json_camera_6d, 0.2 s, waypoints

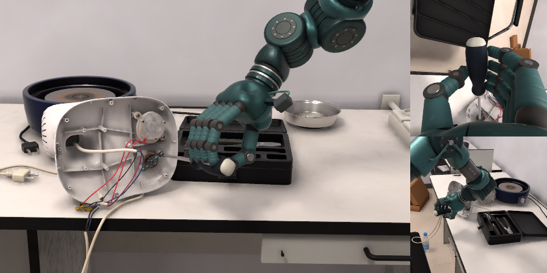R 15 38 1055, -53 82 -22, -70 -56 -44, 24, tips 0 -23 145, 35 19 146, 12 19 146, -12 18 146, -35 16 146. Camera 510, 2 -94 -33
{"arm": {"position": [0.015, 0.038, 1.055], "rotation": [0.483, 0.077, -0.872, -0.700, -0.565, -0.438], "gripper": 0.024, "thumb": [0.000, -0.023, 0.145], "index": [0.035, 0.019, 0.146], "middle": [0.012, 0.019, 0.146], "ring": [-0.012, 0.018, 0.146], "little": [-0.035, 0.016, 0.146]}}

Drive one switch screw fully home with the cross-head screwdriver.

{"arm": {"position": [0.012, 0.037, 1.054], "rotation": [0.476, 0.084, -0.875, -0.775, -0.430, -0.463], "gripper": 0.009, "thumb": [0.000, 0.004, 0.133], "index": [0.035, 0.006, 0.142], "middle": [0.012, 0.005, 0.140], "ring": [-0.012, 0.007, 0.142], "little": [-0.035, 0.006, 0.143]}}
